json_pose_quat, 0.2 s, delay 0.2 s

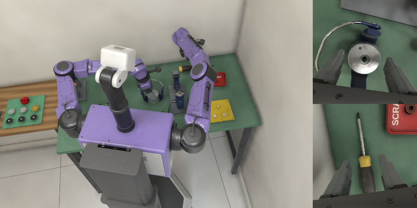R 679 -179 71, 12 -32 -94, -95 -32 -1, 50. L 438 15 68, 8 -23 -97, -94 -34 0, 73. Base. Camera -450 -303 1281, 55 19 -82, 19 -98 -9
{"right": {"position": [0.679, -0.179, 0.071], "rotation": [0.095, 0.799, -0.576, 0.141], "gripper": 0.050}, "left": {"position": [0.438, 0.015, 0.068], "rotation": [0.072, 0.813, -0.569, 0.101], "gripper": 0.073}, "base": [0.000, 0.000, 0.000]}

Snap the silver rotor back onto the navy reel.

{"right": {"position": [0.644, -0.251, 0.151], "rotation": [0.044, 0.868, -0.468, 0.158]}, "left": {"position": [0.438, 0.014, 0.043], "rotation": [0.073, 0.813, -0.569, 0.101], "gripper": 0.030}, "base": [0.000, 0.000, -0.001]}
